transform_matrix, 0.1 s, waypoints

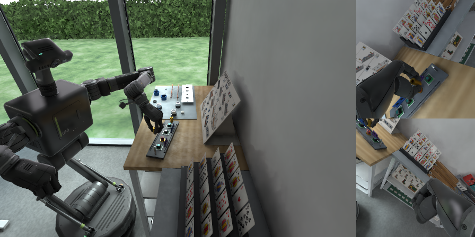R 344 -307 166, 0 0 -100, 94 33 0, 0, tips 21 44 80, 17 48 125, 6 43 74, -10 40 66, -22 39 59. L 473 139 104, 2 1 -100, -98 20 -2, 8, tips 15 -34 124, 24 -56 125, 6 -58 126, -10 -43 56, -22 -42 51. Base. Camera 837 -506 654, -29 78 -55, 94 33 -3
right matrix: -0.328 0.945 -0.005 0.344 0.945 0.328 0.001 -0.307 0.003 -0.004 -1.000 0.166; gripper: 0.000; thumb: 0.021 0.044 0.080; index: 0.017 0.048 0.125; middle: 0.006 0.043 0.074; ring: -0.010 0.040 0.066; little: -0.022 0.039 0.059
left matrix: -0.198 -0.980 0.022 0.473 -0.980 0.199 0.012 0.139 -0.016 -0.019 -1.000 0.104; gripper: 0.008; thumb: 0.015 -0.034 0.124; index: 0.024 -0.056 0.125; middle: 0.006 -0.058 0.126; ring: -0.010 -0.043 0.056; little: -0.022 -0.042 0.051
base: 0.000 0.000 0.000

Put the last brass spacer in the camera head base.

right matrix: -0.339 0.941 0.003 0.344 0.941 0.339 0.003 -0.308 0.002 0.004 -1.000 0.166; thumb: 0.022 0.045 0.081; middle: 0.006 0.043 0.075
left matrix: -0.244 -0.970 0.023 0.499 -0.970 0.244 0.004 0.073 -0.010 -0.021 -1.000 0.097; gripper: 0.000; thumb: 0.017 -0.053 0.117; index: 0.022 -0.046 0.122; middle: 0.006 -0.048 0.121; ring: -0.011 -0.042 0.056; little: -0.021 -0.042 0.051
